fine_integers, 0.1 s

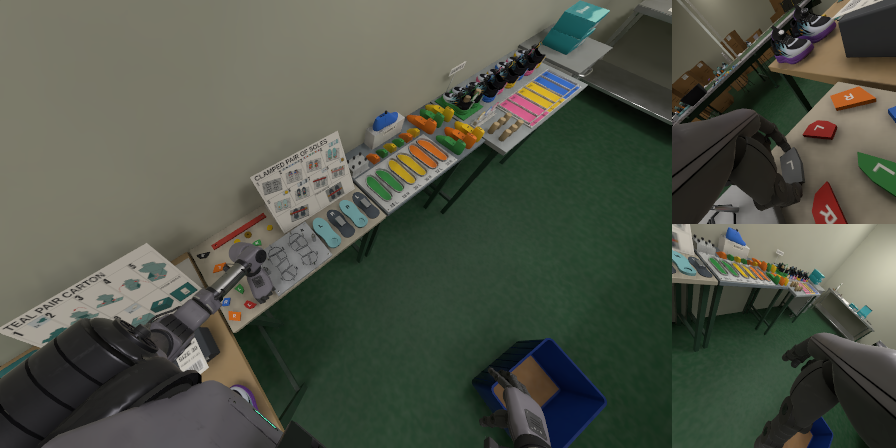R 296 -373 259, 0 0 -100, 100 0 0, 96, tips 15 -12 123, 26 105 124, 5 106 125, -16 106 122, -40 102 103. L 185 362 15, 0 0 -100, 55 84 0, 27, tips 15 -17 124, 23 -74 126, 5 -43 74, -11 -40 66, -27 -37 60. Base. Head 32 64. Camera 213 33 957, 37 23 -90, 53 -85 0
29634,-37307,25909,22212,22216,-1,9600,1500,-1204,12307,2592,10542,12444,500,10633,12532,-1610,10618,12174,-3972,10202,10319,18550,36235,1482,8934,30117,8,2707,1533,-1667,12419,2291,-7398,12561,500,-4348,7438,-1130,-4004,6628,-2699,-3741,5998,0,0,0,5571,11156

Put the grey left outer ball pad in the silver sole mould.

29635,-37306,25909,22209,22219,0,9600,1499,-1201,12307,2591,10539,12445,500,10631,12533,-1610,10615,12175,-3972,10200,10320,18543,36243,1456,8935,30113,21,2338,1529,-2083,12423,2288,-6974,12467,500,-4348,7338,-1129,-4004,6529,-2699,-3741,5898,1,-4,-1,5569,11157
